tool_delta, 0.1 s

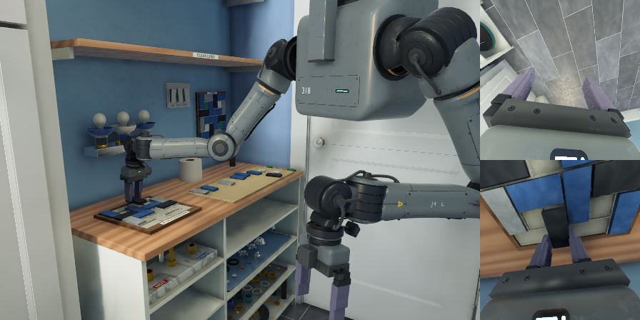R -416 418 1288, -13 99 8, -52 0 -85, 36. L 151 410 601, -6 99 -8, 44 -5 -90, 94. Base. Camera 465, 0 21 98, 100 0 0

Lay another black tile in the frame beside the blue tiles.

R500499505500500500490 L500500500 B500500500
